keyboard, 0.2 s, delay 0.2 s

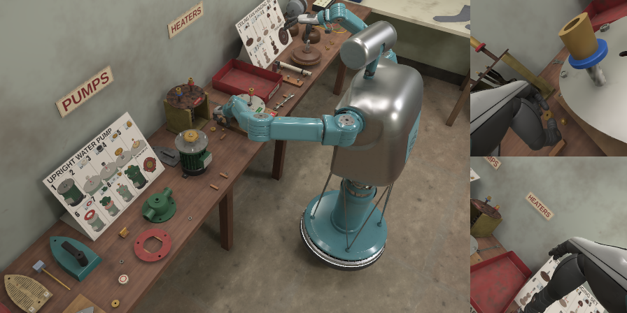R 289 1009 1706, -40 91 14, -85 -42 31, 96, tips 15 -12 123, 21 106 124, 4 106 125. L -62 1301 1390, -1 100 2, 75 2 -66, 11, tips 17 -29 106, 17 -66 108, 7 -44 75. Base. Camera 1347, 0 74 67, 100 0 0

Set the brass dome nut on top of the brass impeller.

L> f1
